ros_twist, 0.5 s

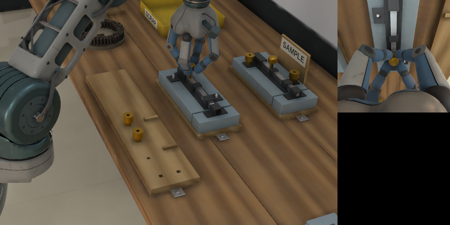R 595 298 71, -2 1 -100, -85 52 2, 15, tips 0 -17 155, 17 0 156, 0 17 156, -17 0 156. Base. Camera 335 -836 730, 15 81 -57, 99 -16 3

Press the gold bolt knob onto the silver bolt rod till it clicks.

twist: {linear: {x: 0.001, y: 0.001, z: -0.025}, angular: {x: 0.00, y: 0.00, z: 0.00}}
gripper: {position: 0.001}
thumb: {thumb_x: 0.000, thumb_y: 0.007, thumb_z: -0.005}
index: {index_x: -0.010, index_y: 0.000, index_z: -0.010}
middle: {middle_x: 0.000, middle_y: -0.010, middle_z: -0.010}
ring: {ring_x: 0.012, ring_y: 0.000, ring_z: -0.010}
cmd_vel: {linear: {x: 0.000, y: 0.000}, angular: {z: 0.000}}
